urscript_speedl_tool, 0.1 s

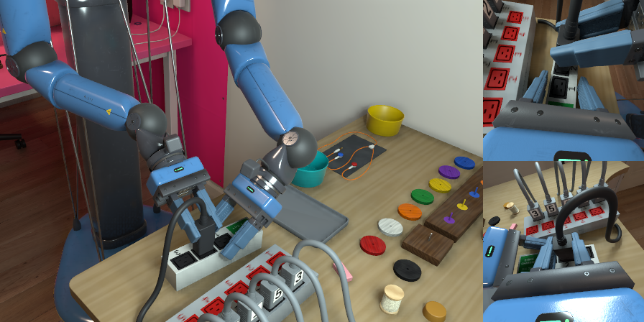R -34 540 605, 52 51 -68, -79 0 -61, 33. L -10 593 635, -62 62 -48, -61 0 79, 59. Camera 639, 3 55 83, 100 -5 0

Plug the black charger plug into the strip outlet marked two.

speedl(in_tool([0.000, 0.000, 0.000, 0.00, 0.00, 0.00]), a=5) # right
rq_move(191) # right
speedl(in_tool([-0.006, -0.001, 0.002, 0.00, 0.00, 0.00]), a=5) # left
rq_move(95) # left
